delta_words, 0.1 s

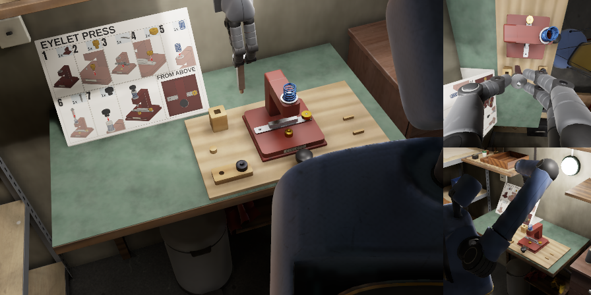R -16 656 942, 0 100 1, 26 1 -97, 21, tips 0 -22 176, 15 20 178, -15 24 178. Base. Camera 932, -7 72 69, 100 9 0

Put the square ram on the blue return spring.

R right 37 up 39 near 16 tipaway 0 close 14t500522490i500483494m500481493 B500500500
